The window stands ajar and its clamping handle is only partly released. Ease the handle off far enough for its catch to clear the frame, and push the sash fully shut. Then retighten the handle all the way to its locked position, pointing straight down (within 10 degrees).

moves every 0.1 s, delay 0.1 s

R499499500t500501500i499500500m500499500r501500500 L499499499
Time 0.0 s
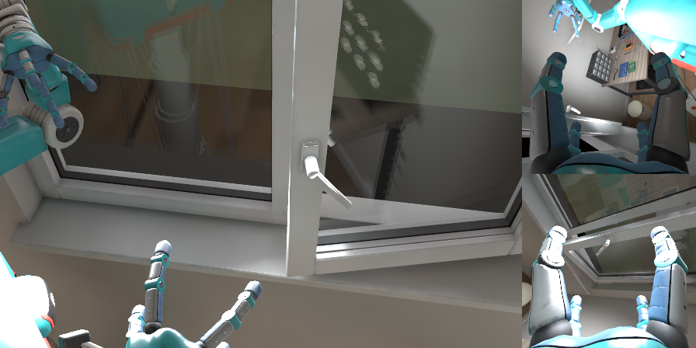C550 R480645325519533592590456497126t500427623i572500623m500572623r428500623e493691249 L413660422547536419412509453126t500573623i573500623m500427623r427500623e390712466

R503503503500500504500t500509500i491500500m500491500r509500500
R509508508501501511500t500512500i488500500m500488500r512500500
R516515515502502519500t500511500i489500500m500489500r511500500 L500499500
R521522520502503525500t500508499i490500499m500490499r510500499
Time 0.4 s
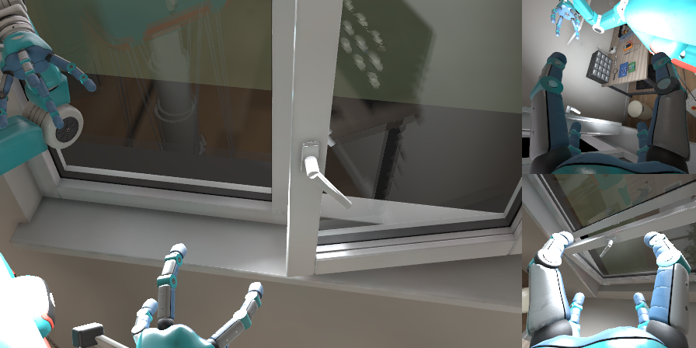C550 R483648328517534593594467495111t500437624i562500624m500562624r438500624e494692250 L413660422547536419412509453126t500573623i573500623m500427623r427500623e390712466

R523525523502503528500t500506500i490500500m500490500r510500500
R524526524502503529500t500505500i489500500m500489500r511500500
R524526524502503530500t500505500i488500500m500488500r512500500
R524526523502503530500t500507500i489500500m500489500r511500500
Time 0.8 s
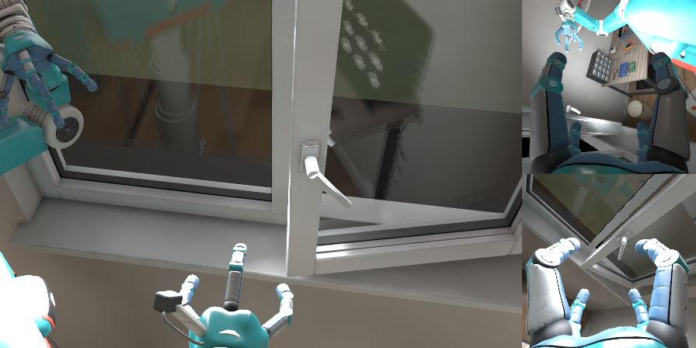C550 R493660338505537593599509491092t500445623i550500623m500550623r450500623e495701253 L413660422547536419412509453126t500573623i573500623m500427623r427500623e390712466

R524526523502503529500t500508500i489500500m500489500r511500500
R524526523502503529500t500508500i495500500m500495500r505500500
R524526524502503529500t500508500i495500500m500495500r505500500
R524526523502503529500t500509500
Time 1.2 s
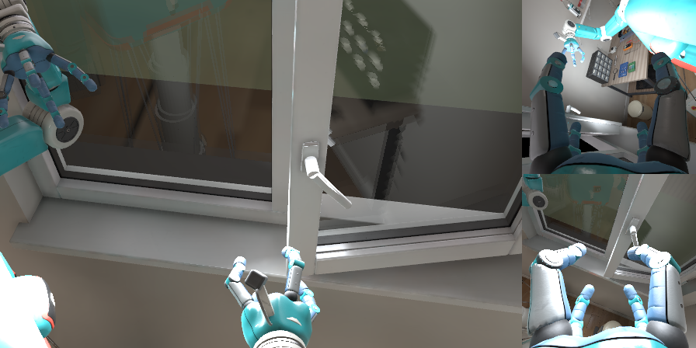C550 R503671349492535594585552488072t500455623i540500623m500540623r460500623e496710257 L413660422547536419412509453126t500573623i573500623m500427623r427500623e390712466

R524526523502503529500t500504499i489500498m500489498r511500498
R523526523502503529500t500516496i474500491m500474491r526500491
R523526523502503529500t500502500i501500500m500501500r499500500
R523527523503503529500i509500502m500509502r491500502
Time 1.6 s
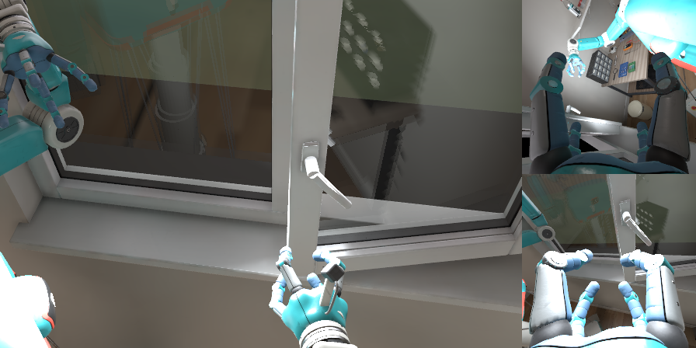C550 R515684361481526595548586486042t500468621i523500619m500523619r477500619e497721266 L413660422547536419412509453126t500573623i573500623m500427623r427500623e390712466

R523526523503503529500
R523526523502503529500
R521524522501503527500
R517520519501503523500
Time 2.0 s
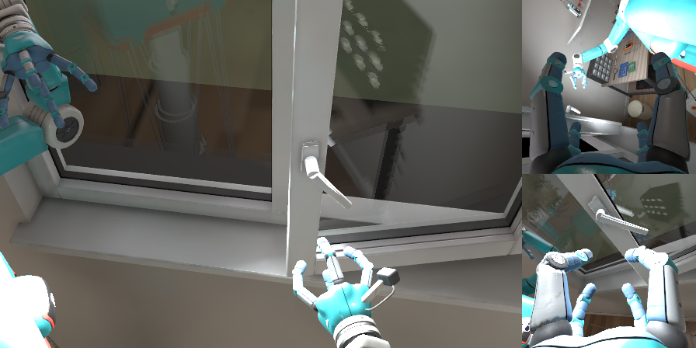C550 R523694370477515596511599487061t500463623i537500623m500537623r463500623e497727273 L413660422547536419412509453126t500573623i573500623m500427623r427500623e389712466

R513515514502502518500
R510511509501502513500
R506506505500501508500
R501501502
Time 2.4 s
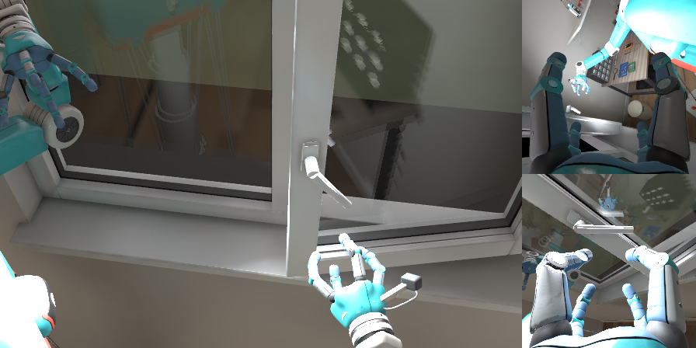C550 R529701376476509597486598488061t500463623i537500623m500537623r463500623e496730280 L413660422547536419412509453126t500573623i573500623m500427623r427500623e389712466

R499499500
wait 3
R499498499
R499497498
hold
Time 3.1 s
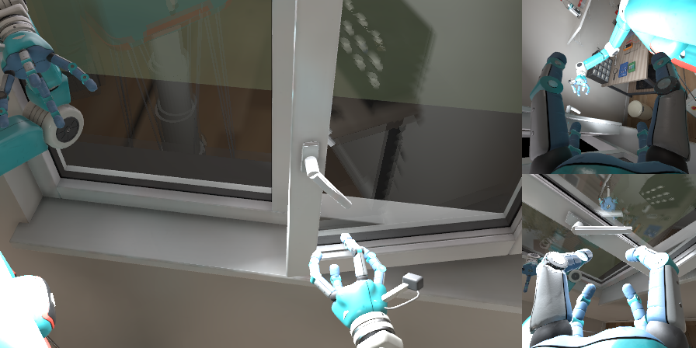C550 R529701377476508597485598488061t500463623i537500623m500537623r463500623e496731280 L413660422547536419412509453126t500573623i573500623m500427623r427500623e390712466

hold
R498498500
hold
R499499501t500504500i496500500m500496500r504500500
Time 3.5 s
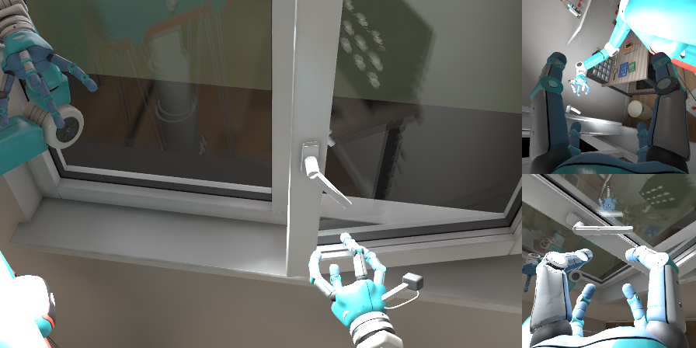C550 R529701376476508597485598488061t500463623i537500623m500537623r463500623e496730280 L413660422547536419412509453126t500573623i573500623m500427623r427500623e390712466

R502501510501502500500t500509498i487500497m500487497r513500497
R505502521502503500500t500503500i497500500m500497500r503500500
R506503529503504500500t500511497i485500496m500485496r515500496
R506503534504505501500t500498501i503500501m500503501r497500501
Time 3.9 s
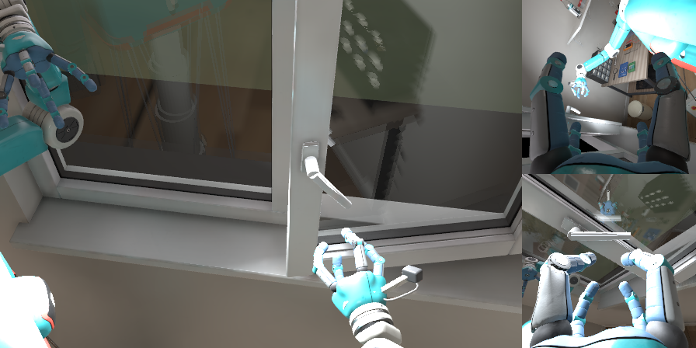C550 R531702383479506598484598490048t500468622i530500622m500530622r470500622e497731284 L413660422547536419412509453126t500573623i573500623m500427623r427500623e390712466

R505504536504505501500
R503502534503505500500
R500501530502504500500
R498500525501503500500
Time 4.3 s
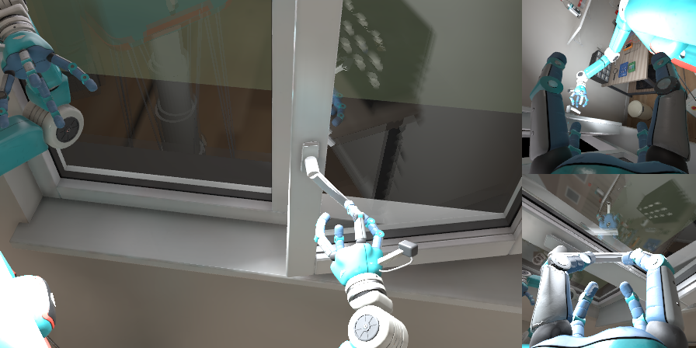C550 R533703398486501599483598496051t500467623i532500623m500532623r468500623e496732295 L413660422547536419412509453126t500573623i573500623m500427623r427500623e390712466

R497499519
R498498513
R498498506
hold
